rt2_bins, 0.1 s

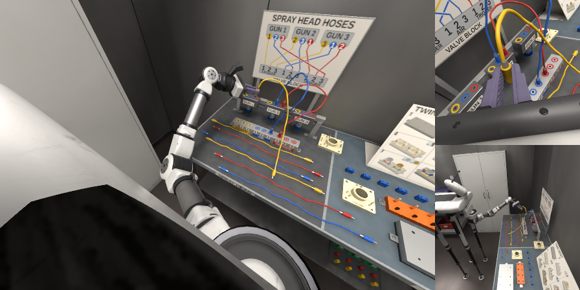R 844 227 273, 67 -66 -35, -72 -69 -8, 13. Base. Camera 236 42 596, 56 36 -75, 53 -85 0

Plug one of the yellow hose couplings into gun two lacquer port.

0 143 128 118 123 129 130 255 128 128 128
